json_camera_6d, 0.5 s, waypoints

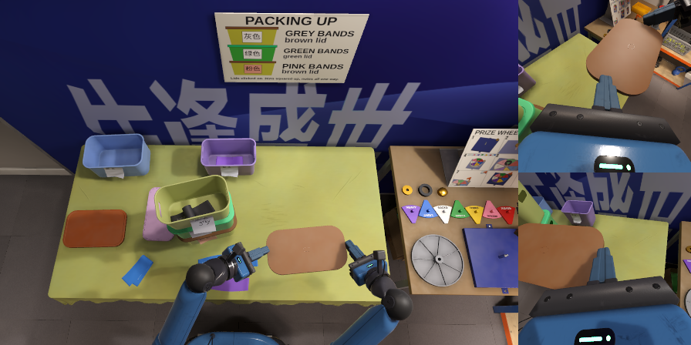R 277 225 1058, -32 -49 81, 92 -37 14, 0. L 14 240 1053, 76 -17 63, 46 82 -33, 0. Base. Camera 2247, 0 -38 -93
{"right": {"position": [0.277, 0.225, 1.058], "rotation": [-0.226, -0.791, -0.568, 0.920, -0.366, 0.144], "gripper": 0.000}, "left": {"position": [0.014, 0.240, 1.053], "rotation": [0.458, -0.543, -0.703, 0.465, 0.821, -0.332], "gripper": 0.000}, "base": [0.000, 0.000, 0.000]}

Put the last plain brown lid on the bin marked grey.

{"right": {"position": [0.155, 0.178, 1.035], "rotation": [-0.250, -0.774, -0.582, 0.889, -0.421, 0.177], "gripper": 0.000}, "left": {"position": [-0.100, 0.206, 1.024], "rotation": [0.441, -0.569, -0.694, 0.518, 0.793, -0.321], "gripper": 0.000}, "base": [0.000, 0.000, 0.000]}
